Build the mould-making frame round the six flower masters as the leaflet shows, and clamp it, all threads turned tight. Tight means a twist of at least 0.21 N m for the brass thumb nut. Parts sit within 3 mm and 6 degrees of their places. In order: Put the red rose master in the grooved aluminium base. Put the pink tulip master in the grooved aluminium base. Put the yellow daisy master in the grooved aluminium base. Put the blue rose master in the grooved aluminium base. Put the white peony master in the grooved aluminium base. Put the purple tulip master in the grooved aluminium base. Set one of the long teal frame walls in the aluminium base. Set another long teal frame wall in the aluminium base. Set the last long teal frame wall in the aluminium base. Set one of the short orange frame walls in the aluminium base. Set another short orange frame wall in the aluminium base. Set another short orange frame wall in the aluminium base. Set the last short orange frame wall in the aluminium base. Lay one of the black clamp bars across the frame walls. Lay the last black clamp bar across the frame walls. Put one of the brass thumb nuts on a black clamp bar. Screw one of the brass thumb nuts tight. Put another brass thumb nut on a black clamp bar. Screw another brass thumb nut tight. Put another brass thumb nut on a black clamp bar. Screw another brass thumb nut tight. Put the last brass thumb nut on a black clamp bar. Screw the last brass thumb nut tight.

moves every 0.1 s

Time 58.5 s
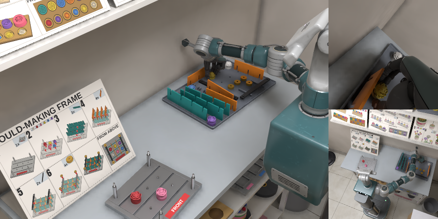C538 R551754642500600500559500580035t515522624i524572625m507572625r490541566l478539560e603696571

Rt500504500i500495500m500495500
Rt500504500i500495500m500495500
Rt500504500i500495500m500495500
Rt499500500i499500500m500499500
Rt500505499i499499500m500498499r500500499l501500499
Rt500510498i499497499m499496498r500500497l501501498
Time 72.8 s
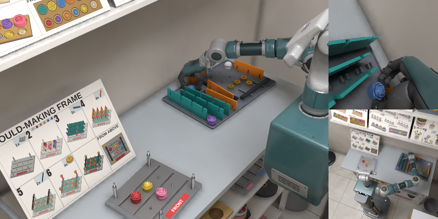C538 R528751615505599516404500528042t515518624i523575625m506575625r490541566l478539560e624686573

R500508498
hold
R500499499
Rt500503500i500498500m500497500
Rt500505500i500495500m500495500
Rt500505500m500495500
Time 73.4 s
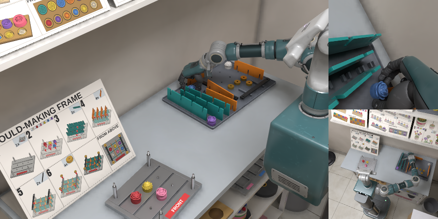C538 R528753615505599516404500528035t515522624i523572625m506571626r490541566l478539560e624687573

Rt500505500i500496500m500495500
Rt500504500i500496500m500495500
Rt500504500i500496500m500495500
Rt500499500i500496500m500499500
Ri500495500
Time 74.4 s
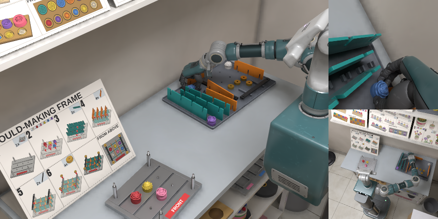C538 R528753615505599516404500528024t515527624i524567625m506566625r490540563l479539557e624687573

R500495498r500500497
R500490498t500508499r500500497l500500498
R500486499r500500497l501501498
R500485499m500495498l501501498
R500490498t501508498r500501497l500501498
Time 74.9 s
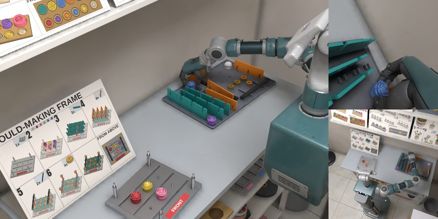C538 R528748615505598517404500528024t515527625i523566625m506565625r490540559l479540553e624686573

Rl500500498
Rt500509497l500501498
Rt500509498r499501498
R500498499i500496499l500501499
R500490499r500501499
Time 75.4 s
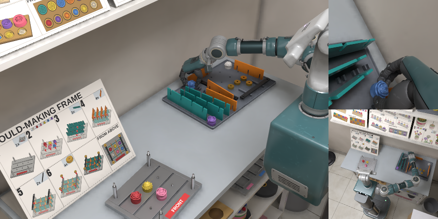C538 R528747615505599516404500528024t515527624i524566625m506565625r490542556l478542551e625685573

R500481498t500510498r500501499
R501474498i499495499e503490500
R500473497m500494498e502489500
R499472493e503487500
R497473485e503490500
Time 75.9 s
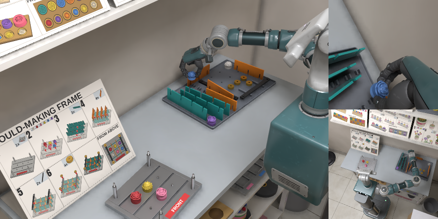C538 R527735613505598517404500528023t515527624i524566625m506565625r490543556l478542551e626680574

R496478471t501511497e503493500
R494485459e504496500
R492492448498499501500
R490496441497498501500
R490500437497498501500e495498500
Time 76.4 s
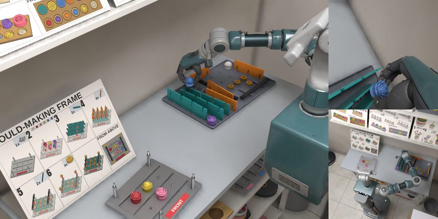C538 R523729590504599514404500526023t515527624i524566625m506565625r490543556l478542551e628678573

R489501436497499501500e492498501
R490501436497499500500e488499501
R490501436497499500500e483500501
R490501436498499500500e479501501
R490501436498499501500e474501500
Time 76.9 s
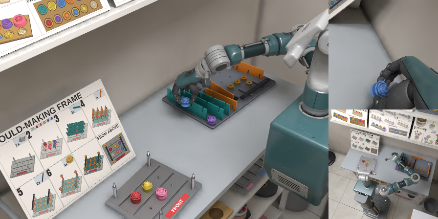C538 R518730557503599510403500525023t515527624i524566625m506565625r490543556l478542551e620677574

R490501436498499501500e470501499
R490501436497499500500e464501497
R490501436497499500500e460502495
R489501436e456501493
R490501436498498501500e453503488
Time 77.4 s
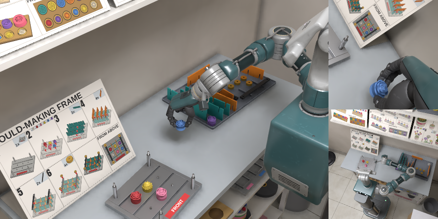C538 R513731525501600506403500523023t515528624i524566625m506565625r490543556l478542551e600678572

R490501436497498501500e451504484
R490501436e450505482
R490501437498499501500e448503476
R491504439497499501500e451504474
R492506444497499501500
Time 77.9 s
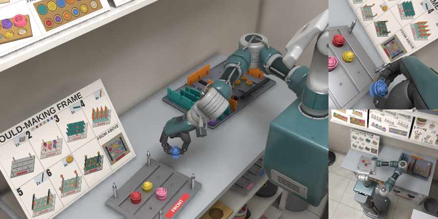C538 R507732493500600502402499521023t515528624i524566625m506565625r490543556l478542551e574679561

R493512452498499500500
R494518460499499500500
R496523475
R499524489
R500522498
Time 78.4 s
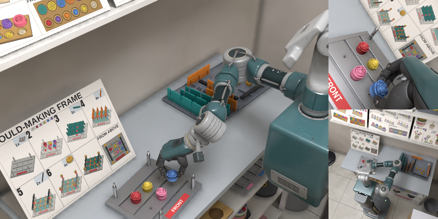C538 R505742479500600500402500520023t515528624i524566625m506565625r490543556l478542551e561687551

R501519499
R501512499
hold
R500500499
hold
R500500499
R500503500
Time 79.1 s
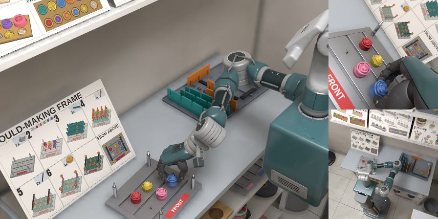C538 R505746479500600500402500520023t515528624i524566625m506565625r490543556l478542551e562690551

R500507501e501500500
R500508500
R500507499
R500506498
R500505499
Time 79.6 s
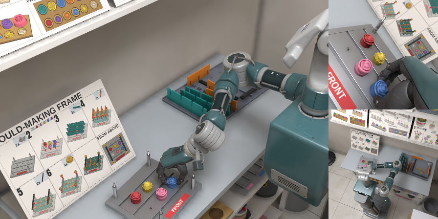C538 R505750480500600500402500520023t515528624i524566625m506565625r490543556l478542551e562692551

hold
hold
Rt501507498i499495499m500497499
Rt500502500i500498500m500499500
Rt500499500i500501500m500501500
Rt500499500i500502500m500502500
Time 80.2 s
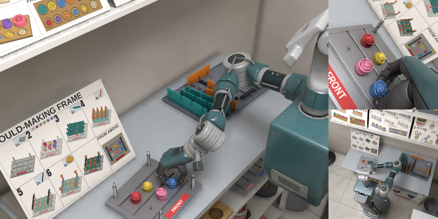C538 R505750480500600500402500520024t515526624i524567625m506565625r490543556l478542551e562692551

Rt500499500i500502500m500503500
Rt500498500i500503500m500503500
Rt500494500i500506500m500507500r500499501l500499501
Rr500497503
Rt500497500i500503500r500498506l501498505
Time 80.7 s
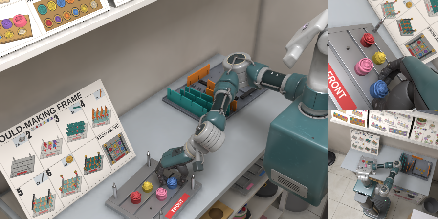C538 R505751480500600500402500520037t515521624i524573625m506572625r490541557l478541552e562692551

Rr500499504l500499504
Rr500500503
Rr500501504l501499503
hold
Rr500501503l501499503
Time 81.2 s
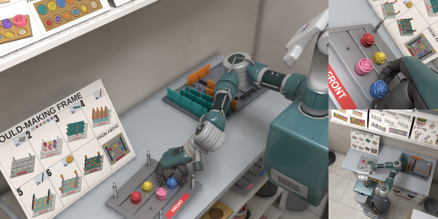C538 R505751480500600500402500520038t515520624i524574625m506573625r490541564l479539557e562692551

Rr500500502
hold
hold
R500501499
hold
R501501499
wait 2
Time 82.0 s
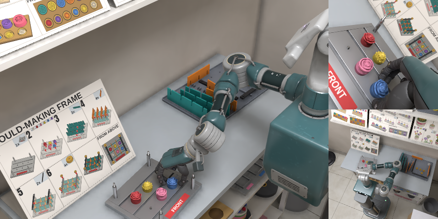C538 R505751480500600500402500520038t515520624i524574625m506573625r490541566l479539559e562692551

hold
R500489499
R500479499
R500471499
R501471500t500498500i500501500m500502500
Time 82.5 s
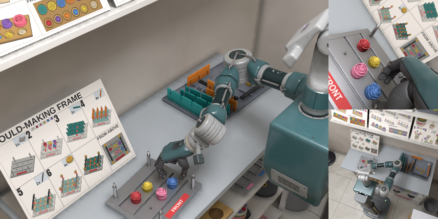C538 R505742480500600500402500520039t515520624i524574625m506573625r490541566l479539559e562689551

R504470509e508479509
R508473521
R512479533500503500500
R516488542500506500500
R519495550500509500500
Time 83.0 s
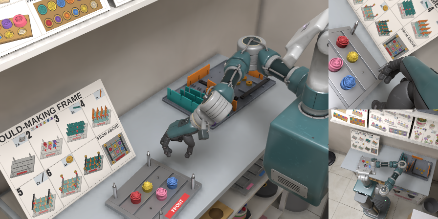C538 R511732495499600500403499526042t515518624i524575625m506575625r490541566l479539559e573681560

R521498555500511500500e551495527
R522499558500511499500
R521499558501510499500
R521500558501509500500
R522500559501509500500
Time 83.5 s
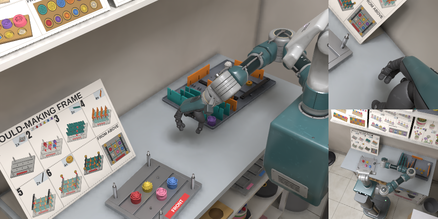C538 R522732526499600500410499543042t515518624i524575625m506575625r490541566l479539559e601680572

R522500559500509500500e560497508
R522500559500509500500
R522500558500509500500
R522500558500509499500
R521499559501509499500
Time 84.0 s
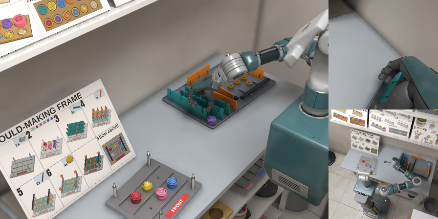C538 R534732557500600500418500557042t515518624i524575625m506575625r490541566l479539559e629680573

R521499559501509500500e536498494
R522500558501509500500e533498493
R523499558500509500500e528499493
R522499558500509500500e523500494
R522499559500509500500e518501494
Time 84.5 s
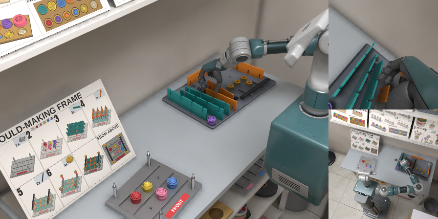C538 R545732588500600500428500569042t515518624i524575625m506575625r490541566l479539559e645679570

R522500559501509500500e513501496
R522500558501509500500e509500497
R522499558501510500500e504500499
R522499558501510500500
R521499558501509500500
